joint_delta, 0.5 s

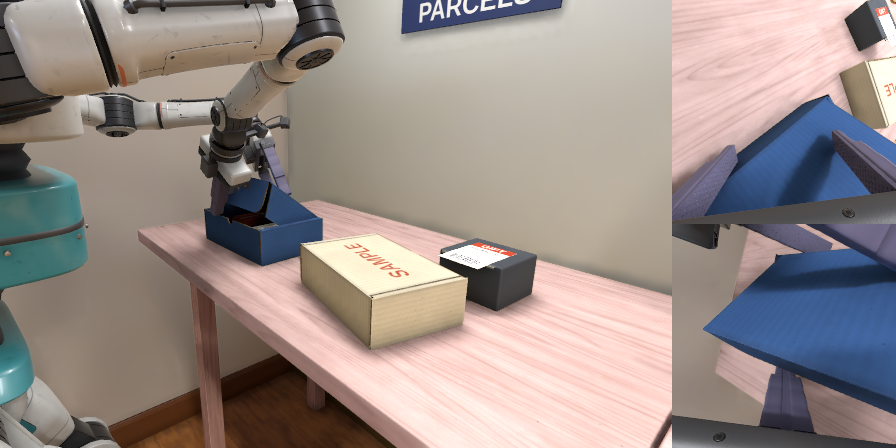R joints 102 15 -114 101 93 -33 85, 447 116 889, 14 57 -81, 4 -82 -57, 0. L joints 77 25 -72 58 105 -77 3, 592 65 892, -3 -58 -81, -42 -73 54, 126. Torso joints 326. Base. Camera -12 -723 1110, 68 68 -27, 71 -71 1

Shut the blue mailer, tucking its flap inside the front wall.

R495492485494492514508501 L546443438479427457561499 B500500500
